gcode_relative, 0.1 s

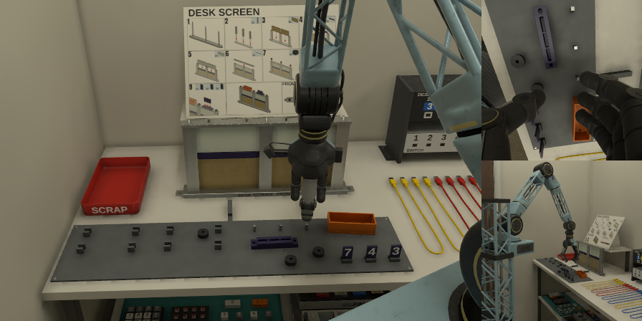R 601 -87 114, 4 -3 -100, 81 -59 5, 43, tips 0 -35 175, 30 32 178, 0 32 178, -30 32 178. Base. Camera -116 449 761, 76 -39 -52, -46 -89 -1

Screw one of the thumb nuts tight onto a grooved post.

G91 G1 X-13.1 Y0.7 Z-14.6 A0.1 B0.0 C-0.6 S43.6
